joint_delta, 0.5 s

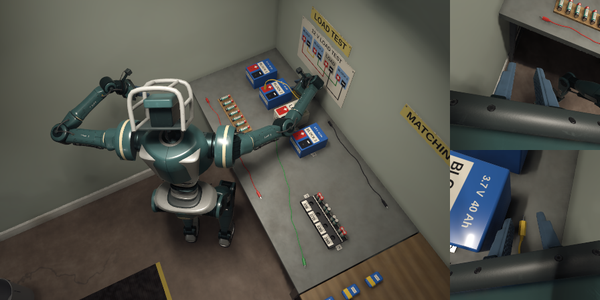R joints 54 46 -14 39 -101 80 -92, 611 -501 59, 53 45 -72, 81 -52 27, 36. L joints -38 87 57 132 -73 64 -8, 378 255 224, 43 -51 -74, -76 -65 0, 30. Torso joints 375. Base. Camera -615 -396 1471, 48 14 -87, 13 -99 -9

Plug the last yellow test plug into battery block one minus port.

R497486493466494472526503 B500500500
